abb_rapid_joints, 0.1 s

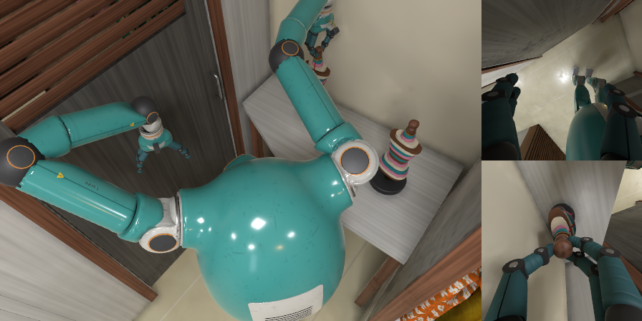R joints 121 7 114 64 -107 -96 -153, 556 -345 310, 0 0 -100, -31 95 0, 11, tips 0 -16 144, 12 16 146, -12 7 146. L joints -6 140 33 137 -52 66 -29, 267 245 277, 6 8 -100, 6 -100 -8, 126, tips 0 75 145, 12 -74 147, -12 -74 147. Torso joints 484. Base. Camera -373 57 1113, 56 -4 -82, -22 -97 -10
T_ROB_R: MoveAbsJ [120.8,6.7,114.2,64.0,-107.0,-95.8,-152.8], vmax, fine, tool0;
T_ROB_R: g_MoveTo 10.7;
T_ROB_R: Set_thumb [0.0,-16.0,144.4];
T_ROB_R: Set_index [11.5,16.3,145.8];
T_ROB_R: Set_middle [-11.5,7.2,145.8];
T_ROB_L: MoveAbsJ [-5.6,139.5,32.6,137.0,-52.5,65.8,-28.7], vmax, fine, tool0;
T_ROB_L: g_MoveTo 126.1;
T_ROB_L: Set_thumb [0.0,75.1,145.4];
T_ROB_L: Set_index [11.5,-74.1,146.5];
T_ROB_L: Set_middle [-11.5,-74.1,146.5];
Set_torso [483.9];
Set_base [0.0,0.0,0.0];

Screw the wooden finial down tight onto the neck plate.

T_ROB_R: MoveAbsJ [120.0,6.5,113.5,63.9,-106.4,-96.1,-134.5], vmax, fine, tool0;
T_ROB_R: g_MoveTo 0.0;
T_ROB_R: Set_thumb [0.0,-2.0,138.4];
T_ROB_R: Set_index [11.5,4.9,141.8];
T_ROB_R: Set_middle [-11.5,-2.6,141.4];
T_ROB_L: MoveAbsJ [-6.3,139.8,32.5,137.0,-52.6,65.4,-28.8], vmax, fine, tool0;
Set_torso [485.5];
Set_base [0.2,0.2,0.0];
